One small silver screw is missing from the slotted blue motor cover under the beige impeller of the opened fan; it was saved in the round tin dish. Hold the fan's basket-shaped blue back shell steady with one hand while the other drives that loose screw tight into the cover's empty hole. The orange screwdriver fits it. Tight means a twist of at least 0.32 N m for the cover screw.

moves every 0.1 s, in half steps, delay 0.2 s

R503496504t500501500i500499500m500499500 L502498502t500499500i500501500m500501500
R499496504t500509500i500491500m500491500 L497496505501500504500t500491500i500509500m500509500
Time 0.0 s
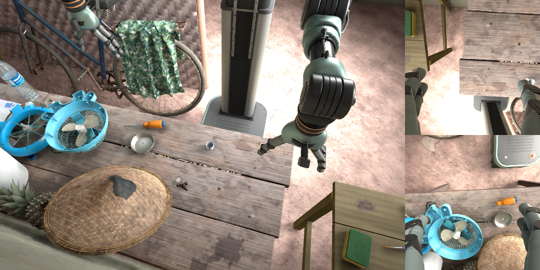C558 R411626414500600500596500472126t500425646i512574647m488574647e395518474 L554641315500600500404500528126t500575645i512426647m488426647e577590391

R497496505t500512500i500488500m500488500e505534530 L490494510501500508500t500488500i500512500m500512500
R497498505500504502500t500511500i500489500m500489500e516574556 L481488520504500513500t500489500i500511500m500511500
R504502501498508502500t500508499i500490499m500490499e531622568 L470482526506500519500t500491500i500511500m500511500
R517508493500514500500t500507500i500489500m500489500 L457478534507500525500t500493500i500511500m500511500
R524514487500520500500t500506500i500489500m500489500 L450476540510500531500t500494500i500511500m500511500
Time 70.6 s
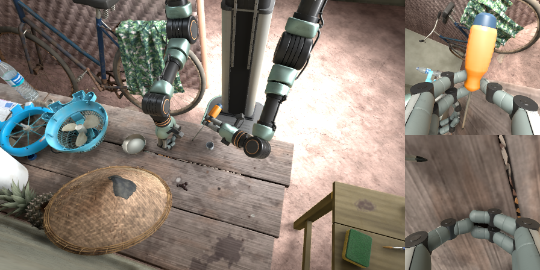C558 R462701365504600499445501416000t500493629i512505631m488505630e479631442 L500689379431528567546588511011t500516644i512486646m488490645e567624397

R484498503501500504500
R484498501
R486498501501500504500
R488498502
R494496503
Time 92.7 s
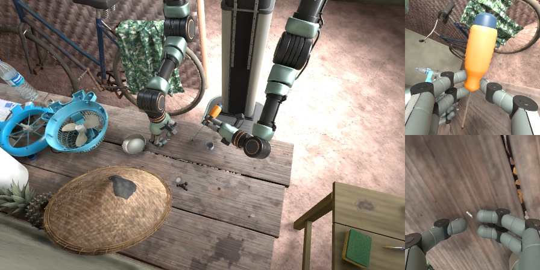C558 R456702369500600499438499421012t500485630i512514630m488514631e477632446 L500689379431528567546588511011t500515644i512486646m488489646e567624397

R500500500
hold
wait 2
Rt500506500i500495500m500495500
hold
Rm500495500
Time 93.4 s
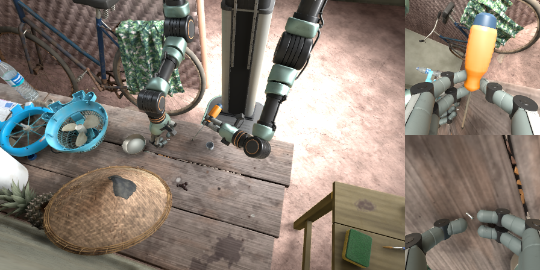C558 R456702369500600499438499421008t500487630i512512630m488512631e477632445 L500689379431528567546588511011t500515644i512486646m488489646e567624397

Rt500504500i500495500m500495500
Rt500503500i500495500m500495500
Rt500504500i500495500m500495500
Rt500500499i500500499m500499499
Rt500500498i500499498
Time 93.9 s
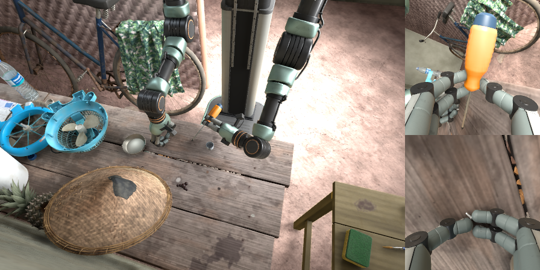C558 R456702369500600499438499421000t500492630i512507631m488505631e477632445 L500689379431528567546588511011t500515644i512486646m488489646e567624397

hold
Rt500502499i500497499m500499499
Rm500498500
hold
hold
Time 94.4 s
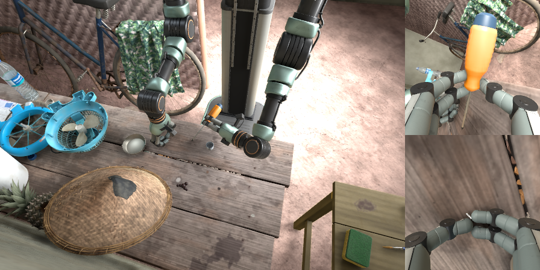C558 R456702369500600499438499421000t500492629i512507630m488505630e477632445 L500689379431528567546588511011t500515644i512486646m488489646e567624397

hold
R500494502
R502490502
R502488502502504500500
R502488502502510498500
R504490501501518496500
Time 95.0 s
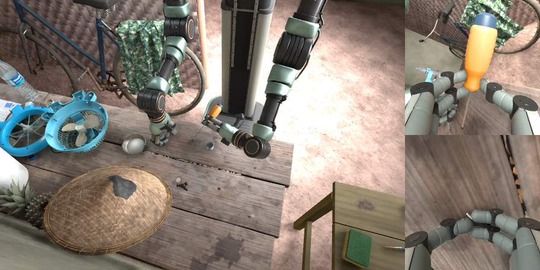C558 R457700369500600500437500423000t500492629i512507631m488504630e477632445 L500689379431528567546588511011t500515644i512486646m488489646e567624397

R505494503503526495500
R507494503507536493500
R509492503506544491500
R508492501506548491500
R509492503508552490500
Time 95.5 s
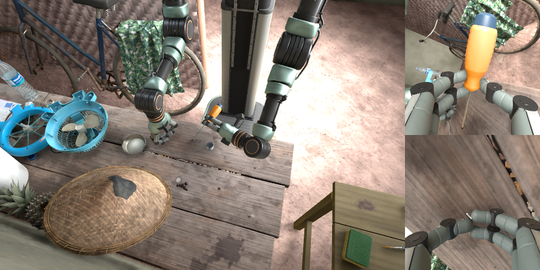C558 R458699369506600503419507442000t500492629i512507631m488504630e475631444 L500689379431528567546588511011t500515644i512486646m488489646e567624397

R511494502510552490500
R513494502510552488500
R513494502512552490500
R514496501514550489500
R516498501516550489500
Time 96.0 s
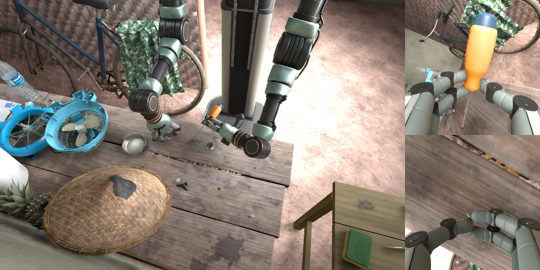C558 R461698369518598506403519486000t500492629i512507631m488504630e472631442 L500689379431528567546588511011t500515644i512486646m488489646e567624397

R516498501516550489500 Lt500477488m500511496
R516496501518552489500
R516498501518550489500
R516498499521548490500
R516496501523546492500
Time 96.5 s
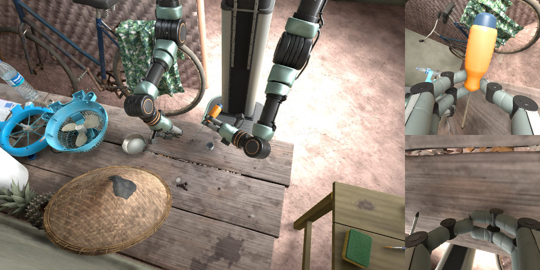C558 R466697369532594510410527534000t500492629i512507631m488504630e469630439 L500689379431528567546588511011t500516644i512486646m488490646e567624397

R518496501525546491500
R520498500527546491500
R520498498527546491500
R518498499527546491500
R518496499529546491500
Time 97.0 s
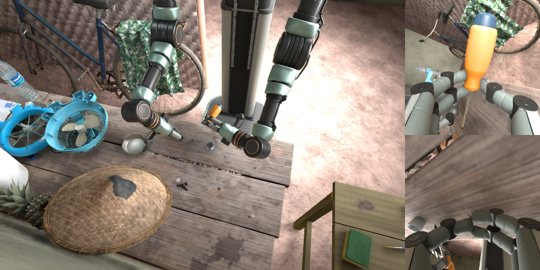C558 R471697369545588515435520573000t500492629i512507631m488504630e466628435 L500689379431528567546588511011t500516644i512486646m488490646e567624397

R520498500531544490500 L501496504
R520498500531542492500 L501496506502498500500
R520498498533540494500 L500496510504496499500
R520498498535538494500 L500494512506496499500
R522498498537538491500 L499494516508496499500
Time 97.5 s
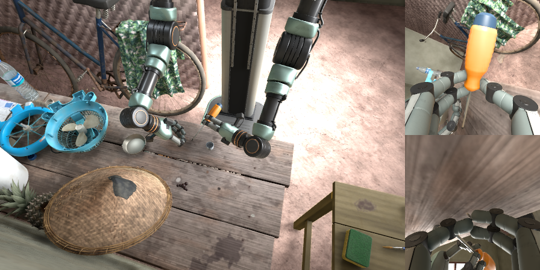C558 R477697368559578519473497596000t500492629i512507631m488504630e464626430 L499688380430527566547587513011t500516644i512486646m488490646e567625399

R520498500537538493500 L498492521509496496500
R518498499533534494500 L496490523511494496500
R514498499526528495500 L496490523512494498500
R513498502520522496500 L498492525512494498500
R508502501512514498500 L498494521510494498500
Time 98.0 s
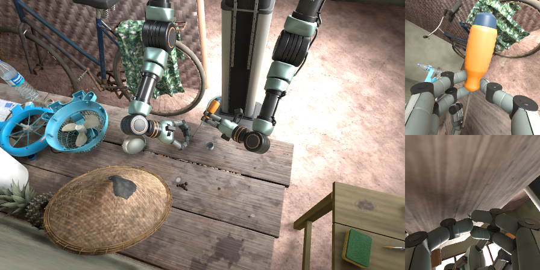C558 R481697368570568521501469595000t500492629i512507631m488504630e462623425 L498687385428523565548584523011t500515644i512486646m488490646e568627406

R504506501508508499500 L499494518508496499500
R502508502 L498494513506496499500
R502508502 L499496508506498497500
hold
R500500502 L501498504500500500500
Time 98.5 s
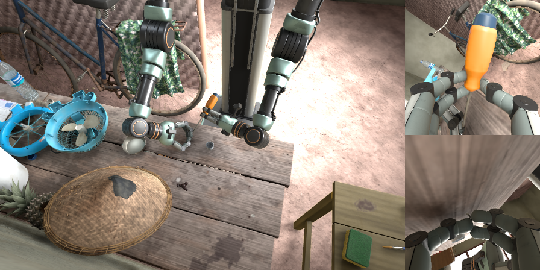C558 R482699368572566521506464593000t500492629i512507631m488504630e461621422 L498686388426521564549582530011t500515644i512486646m488490646e569629411

hold
R500498502
L502498500
L500500498
R502500502 L497502494
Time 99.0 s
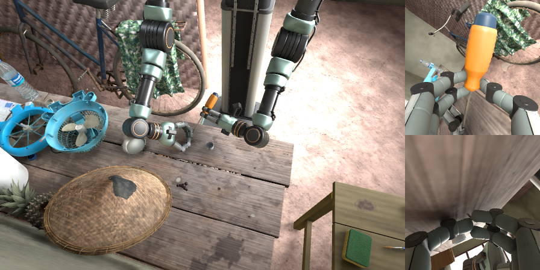C558 R482699368572567521506464593000t500492629i512507631m488504630e461621422 L498686388426521564549582530011t500516644i512486646m488490646e569629411

L495504495
R500500502 L495504495
L497504494
R500500502 L497502494
L497502494
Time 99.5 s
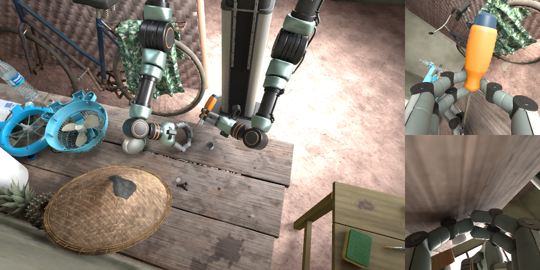C558 R482699368572567521506464593000t500493629i512505630m488504630e461621422 L497687387426520564549582530011t500515644i512486646m488490646e568628407

L495504497
hold
L500498500
hold
hold
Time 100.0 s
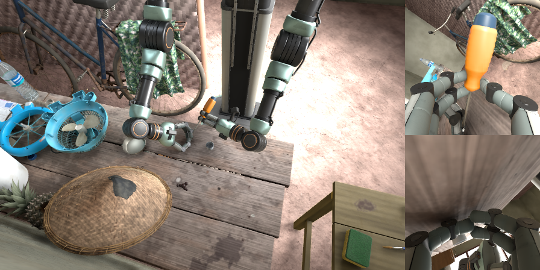C558 R482699368572567521506464593000t500493629i512505630m488504630e461621422 L496688385426521564549582530011t500516644i512486646m488490646e567626404

hold
hold
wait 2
Ri500500501m500501500
hold
hold
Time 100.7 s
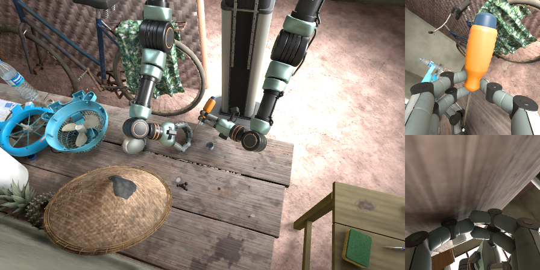C558 R482699368572567521506464593000t500493629i512505630m488504630e461621422 L496688386426521564549582530011t500516644i512486646m488490646e567627404

hold
R502496502 L503496504
R502494502
R503494504
L502496502
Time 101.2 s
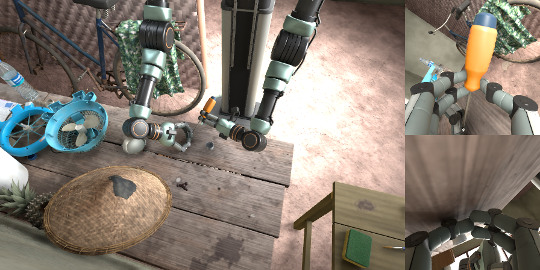C558 R482699368571567521506464593000t500493629i512505631m488505630e461621422 L496688386426521564549582530011t500516644i512486646m488490646e567627405

R500496502 L502494502
L504496499
L506498499
hold
L504498499m500512495
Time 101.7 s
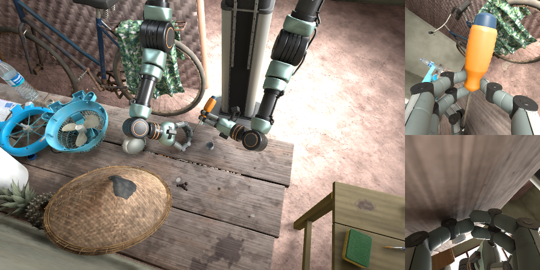C558 R482699368572566521506464593000t500493629i512505631m488505630e461621422 L497688385426521564549582530011t500516644i512486646m488490646e568627405

L502498498
L500500498
L498500500
hold
hold
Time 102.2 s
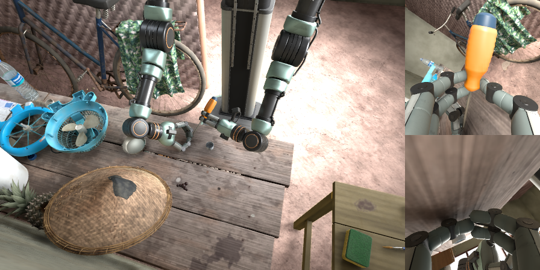C558 R482699368572567521506464593000t500493629i512505631m488505630e461621422 L497688385426521564549582530011t500516644i512486646m488490646e568627404

hold
L500496500
hold
hold
hold
L502498500
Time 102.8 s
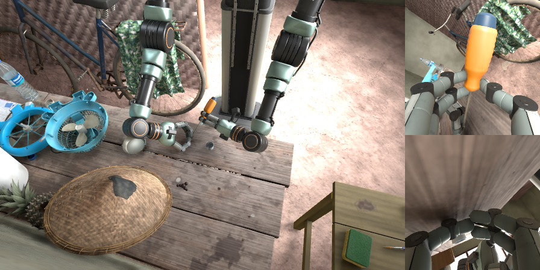C558 R482699368572567521506464593000t500493629i512505631m488505630e461621422 L496688385426521564549582530011t500516644i512486646m488490646e567626403

hold
L500500500
hold
L500498500
hold
hold
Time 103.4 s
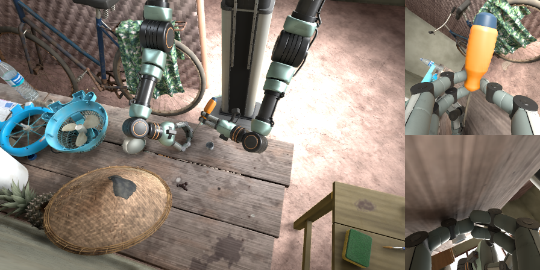C558 R482699368572567521506464593000t500493629i512505631m488505630e461621422 L496688384426521564549582530011t500516644i512486646m488490646e567626403

hold
L503496504
L505494507
L508492511
L510490512
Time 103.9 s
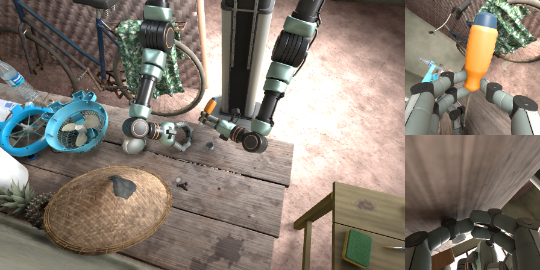C558 R482699368572566521506464593000t500493629i512505631m488505630e461621422 L497688385426521564549582530011t500516644i512486646m488490646e568627404

L515490516
L520488519
L518488519
L515488516
L510492510
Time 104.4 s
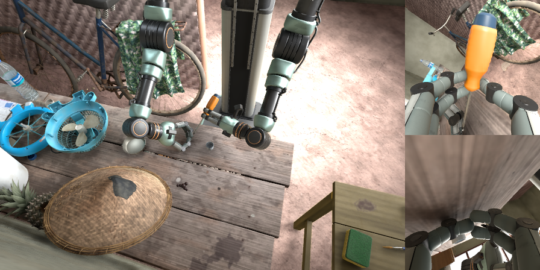C558 R482699368572566521506464593000t500493629i512505631m488505630e461621422 L500685388426521564549582530011t500516644i512486646m488490646e570630412

hold
hold
hold
hold
R493496505 L508488499506496497500
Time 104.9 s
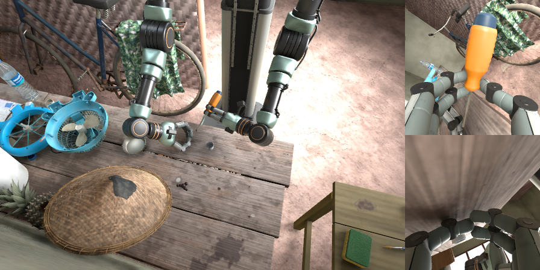C558 R482699368572566521506464593000t500493629i512505631m488505630e461621422 L501685389426521564549582530011t500516644i512486646m488490646e571630414

R485496509 L516476497511492492500
R478498512 L526462495516488489500
R478498512 L531452494522484486500
R478498512498500502500 L533448490529480482500
R479498510497500507500 L530452486535476479500
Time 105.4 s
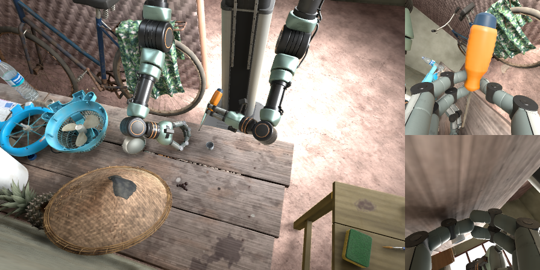C558 R478699370572566521506464593000t500493629i512505631m488505630e459622424 L506678388422520560552574543011t500516644i512486646m488490646e576632421

R479498508497498509500 L525462479538474475500
R483498507497498509500 L516474475540472474500
R485498505496498511500 L509486472540472474500
R485500505494498513500 L503494471540470474500
R481500506495498515500 L501496469540470472500
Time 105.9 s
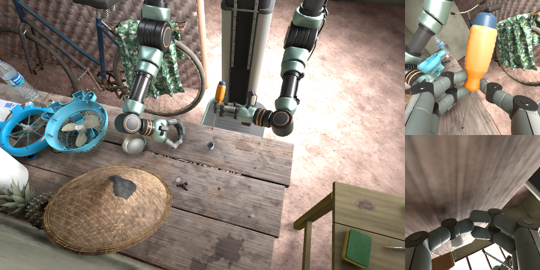C558 R473699371567571520507466594000t500493629i512505631m488505630e458624428 L511670382415520548552545573011t500516644i512486646m488490646e584633427

R479500508495498517500 L501496471540470474500
R479500506493498519500 L501496471540472474500
R481500506491498520500 L501494469540472472500
R481500506492496522500 L500494467540470472500
R483500507492496522500 L501496469540470474500
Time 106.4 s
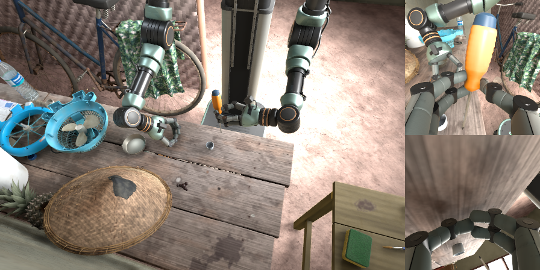C558 R467700372553583517510474596000t500493629i512505631m488505630e460627435 L511669373409528532533499594011t500515644i512486646m488490646e586634428

R485500507492496524500 L501496471540472474500
R489500504490496524500 L501494469540472472500
R492500501490498524500 L501494469540470472500
R496500503492498524500 L500494467540470472500
R498500502492496524500 L499494470540470472500
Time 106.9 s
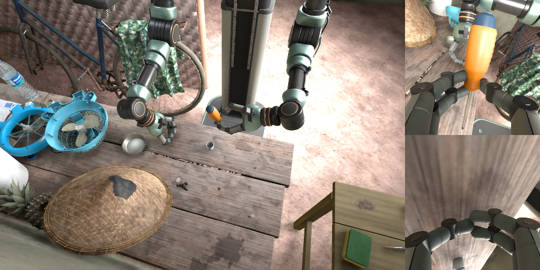C558 R462700373534593511512484598000t500493629i512505631m488505630e466630442 L511668364411541520502460591011t500515644i512486646m488490646e586633428

R498500502492496522500 L499494470540472472500
R500500502493498519500 L501494469540472474500
R502500502493498519500 L500494467540470474500
R504502501493498519500 L498494468540470472500
R502500502495498517500 L499494470540470472500
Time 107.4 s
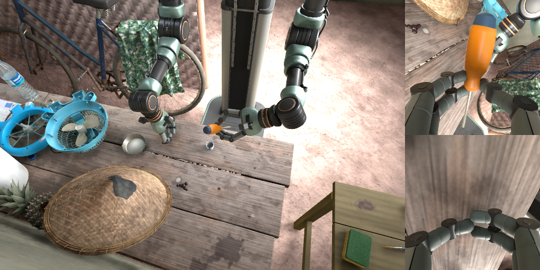C558 R462701373517598506512492599000t500493629i512505631m488505630e474632446 L511668356417554516471435571011t500515644i512486646m488490646e581633422

R502500502496498513500 L499494470538472473500
R500498502496498511500 L501496469538474475500
R500500502496498509500 L499494474533476478500
R502500502497498507500 L499496482525482483500
R502498502497500507500 L500496488516486487500
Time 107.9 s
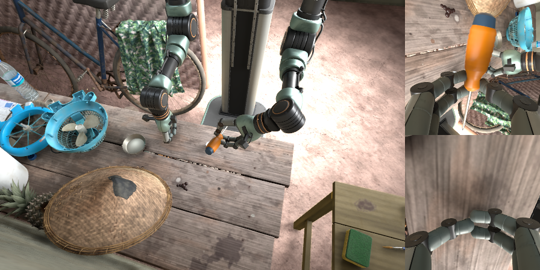C558 R462701373503600501510498599000t500493629i512505631m488505630e480632449 L511667347429568518439428532011t500515644i512486646m488490646e576631413

L501496492511492492500
R500498502498500502500 L501496496506496497500
hold
hold
hold
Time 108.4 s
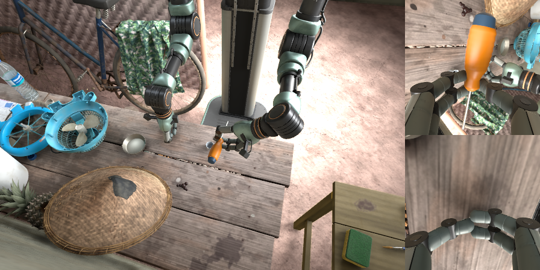C558 R462701373500600500510500599000t500493629i512505631m488505630e482632449 L511667345432571520432429520011t500515644i512486646m488490646e574630409

Rt500498501i500502500m500502501
Rt500492501i500508500m500508501
Rt500485501i500515500m500515501
Rt500484502i500516500m500516500
Rt500489501
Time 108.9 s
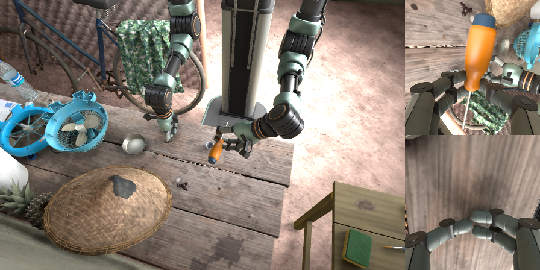C558 R462701373500600500510500599008t500486630i512511631m488511631e482632449 L511667345432571520432429520011t500515644i512486646m488490646e574630409

hold
Rt500498499
Rt500500499
hold
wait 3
R500490502
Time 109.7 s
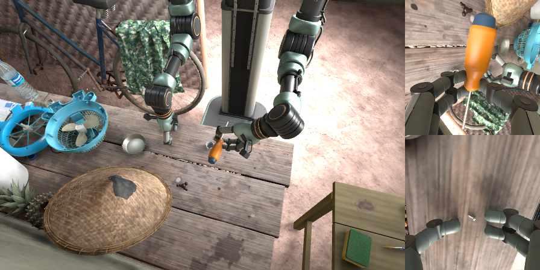C558 R462701373500600500510500599030t500476630i512523631m488523631e482632449 L511667345432571520432429520011t500515644i512486646m488490646e574630409

R500476502
R502462502
R502452502
R500450502
R500460502
R500476500
